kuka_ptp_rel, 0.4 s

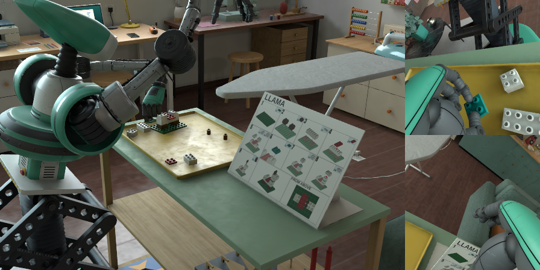R joints 139 17 -67 51 71 -107 35, 600 -131 1265, -1 1 -100, 100 -9 -1, 96, tips 15 -12 123, 21 106 124, 4 106 125, -13 107 122, -28 104 102. L joints 98 53 -86 85 121 -100 -106, 486 233 824, 0 1 -100, 78 63 1, 8, tips 18 -31 106, 18 -63 107, 7 -45 65, -10 -42 57, -22 -41 52. Torso joints 146. Base. Camera -352 -1435 1536, 50 77 -38, 84 -54 0

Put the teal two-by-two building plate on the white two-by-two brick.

R: PTP_REL {A1 -0.08, A2 0.06, A3 0.00, A4 0.11, A5 0.01, A6 0.02, A7 0.05}
L: PTP_REL {A1 1.29, A2 3.49, A3 0.74, A4 0.24, A5 2.60, A6 6.35, A7 11.55}
L: GRIP(0.0)
L: SET_thumb({thumb_x 0.0, thumb_y -1.2, thumb_z -0.2})
L: SET_index({index_x 0.0, index_y 0.9, index_z 0.0})
L: SET_middle({middle_x 0.0, middle_y 0.2, middle_z -1.0})
L: SET_ring({ring_x 0.6, ring_y -1.2, ring_z -1.2})
